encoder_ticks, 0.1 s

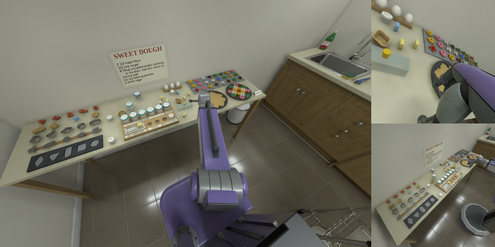R joints 28 84 22 -7 -46 11, 596 -291 92, 3 -3 -100, 81 -58 4, 35, tips 15 10 122, 15 85 123, 7 36 86, -9 31 78, -18 32 70. Torso joints 700. Base. Camera 22 137 811, 53 -27 -80, -45 -89 0
2366,3006,22,1968,1529,2169,35,15,10,122,15,85,123,7,36,86,-9,31,78,-18,32,70,700,0,0,2048

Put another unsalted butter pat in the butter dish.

2275,2999,20,1841,1488,2391,35,15,10,122,15,85,123,6,36,86,-9,31,78,-18,32,70,700,0,0,2048
